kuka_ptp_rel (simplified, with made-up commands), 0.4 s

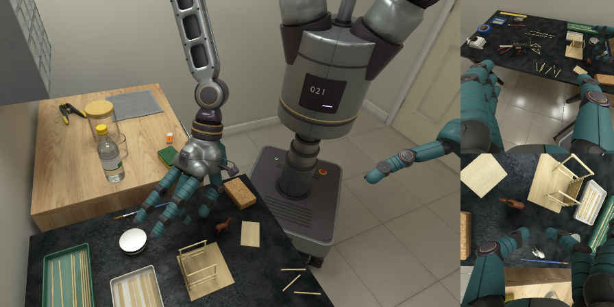R joints 25 58 14 107 53 -23 -58, 744 -253 66, 41 4 -91, 85 -39 36, 39, tips 0 -35 232, 37 164 206, 0 32 234, -37 164 206. L joints 23 34 -10 130 -61 -42 90, 683 272 287, 71 -41 -57, -49 -87 0, 202, tips 0 120 232, 37 -117 234, 0 -117 234, -37 -117 234. Torso joints 217. Camera 1200 -12 753, -71 -23 -66, -35 93 6

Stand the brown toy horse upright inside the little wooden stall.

R: PTP_REL {A1 -2.89, A2 -2.81, A3 0.67, A4 3.30, A5 3.52, A6 -2.33, A7 1.54}
R: GRIP(39.5)
L: PTP_REL {A1 0.01, A2 -0.05, A3 0.00, A4 0.03, A5 -0.03, A6 0.00, A7 0.02}
